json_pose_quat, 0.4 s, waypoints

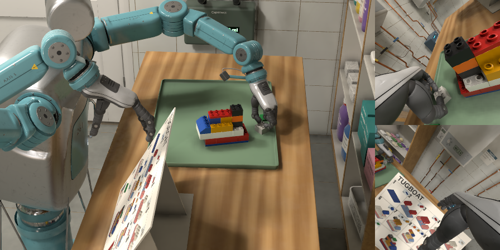R 369 -392 320, 0 0 -100, 100 0 0, 96, tips 15 -12 123, 21 106 124, 4 106 125. L 680 117 20, -1 0 -100, -63 77 1, 7, tips 18 -30 106, 18 -62 108, 6 -43 70. Base. Camera 619 -1457 1036, -9 84 -54, 100 10 -1
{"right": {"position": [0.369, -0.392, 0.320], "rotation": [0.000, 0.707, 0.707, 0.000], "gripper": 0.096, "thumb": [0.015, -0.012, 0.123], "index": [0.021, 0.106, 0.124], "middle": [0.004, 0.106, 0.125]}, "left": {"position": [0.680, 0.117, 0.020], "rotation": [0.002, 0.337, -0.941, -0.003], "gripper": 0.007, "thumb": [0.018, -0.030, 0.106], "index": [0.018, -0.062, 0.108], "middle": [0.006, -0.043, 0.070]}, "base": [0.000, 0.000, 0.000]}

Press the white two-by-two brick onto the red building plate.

{"right": {"position": [0.370, -0.392, 0.320]}, "left": {"position": [0.679, 0.117, 0.032], "gripper": 0.004, "thumb": [0.018, -0.032, 0.105], "index": [0.018, -0.059, 0.106], "middle": [0.006, -0.043, 0.066]}}
